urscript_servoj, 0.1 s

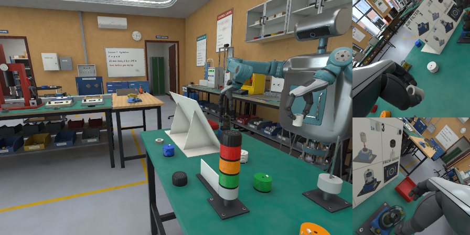R joints 106 24 -101 96 81 -115 153, 497 -185 189, 1 0 -100, 10 -100 0, 71, tips 15 2 125, 24 88 126, 6 88 125. L joints 54 52 -30 132 59 -95 36, 448 220 225, 0 0 -100, -94 34 0, 21, tips 16 -29 124, 22 -63 124, 3 -67 125. Torso joints 288. Base. Camera 1084 731 398, -29 -92 -25, -95 31 -2
servoj([1.8545, 0.4129, -1.7612, 1.6798, 1.4054, -2.0088, 2.6783]) # right
rq_move(66) # right
set_thumb([0.015, 0.002, 0.125]) # right
set_index([0.024, 0.088, 0.126]) # right
set_middle([0.006, 0.088, 0.125]) # right
servoj([0.9504, 0.9018, -0.5158, 2.3096, 1.0383, -1.6663, 0.6347]) # left
rq_move(199) # left
set_thumb([0.016, -0.029, 0.124]) # left
set_index([0.022, -0.063, 0.124]) # left
set_middle([0.003, -0.067, 0.125]) # left
set_torso([0.288])
set_base([0.000, 0.000, 0.0000])

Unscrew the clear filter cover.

servoj([1.8752, 0.3900, -1.8025, 1.6230, 1.5129, -2.0066, 2.8054]) # right
rq_move(159) # right
set_thumb([0.016, 0.033, 0.122]) # right
set_index([0.023, 0.074, 0.126]) # right
set_middle([0.006, 0.075, 0.123]) # right
servoj([0.9475, 0.9047, -0.5129, 2.3131, 1.0399, -1.6649, 0.6355]) # left
rq_move(238) # left
set_thumb([0.016, -0.038, 0.121]) # left
set_index([0.021, -0.059, 0.123]) # left
set_middle([0.004, -0.062, 0.123]) # left
set_base([0.000, 0.000, 0.0001])
